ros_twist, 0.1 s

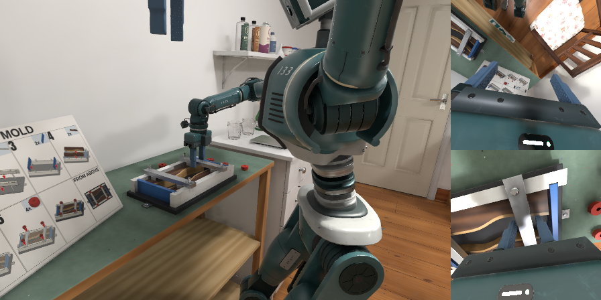R 359 -309 901, 1 0 -100, -49 -87 0, 40. L 332 252 1308, 0 0 -100, 0 100 0, 110. Base. Camera 223 721 1262, 3 -96 -28, -100 -4 4

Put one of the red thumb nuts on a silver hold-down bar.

right_twist: {linear: {x: 0.000, y: 0.000, z: 0.070}, angular: {x: 0.00, y: 0.00, z: 0.00}}
right_gripper: {position: 0.040}
left_twist: {linear: {x: 0.000, y: 0.000, z: 0.000}, angular: {x: 0.00, y: 0.00, z: 0.00}}
left_gripper: {position: 0.110}
cmd_vel: {linear: {x: 0.000, y: 0.000}, angular: {z: 0.00}}
